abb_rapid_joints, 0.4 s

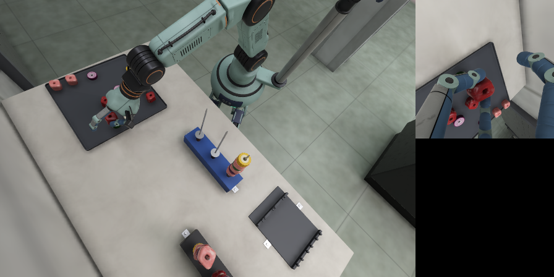R joints 32 15 85 -3 35 55, 549 -362 143, 40 -41 -82, 3 -89 46, 57, tips 0 -7 146, 50 29 147, -38 23 147. Torso joints 63. Base. Camera 773 -45 743, -44 0 -90, -32 93 16
MoveAbsJ [32.5,15.2,84.6,-3.4,35.1,55.3], vmax, fine, tool0;
g_MoveTo 56.8;
Set_thumb [0.0,-7.4,146.3];
Set_index [50.0,28.9,146.8];
Set_middle [-37.6,22.9,147.3];
Set_torso [63.1];
Set_base [0.0,0.0,0.0];

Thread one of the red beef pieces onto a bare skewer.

MoveAbsJ [24.1,2.2,91.1,-6.4,41.7,57.9], vmax, fine, tool0;
g_MoveTo 42.3;
Set_thumb [0.0,-3.0,144.3];
Set_index [50.2,29.1,146.8];
Set_middle [-29.2,16.8,145.9];
Set_base [0.0,0.2,0.0];
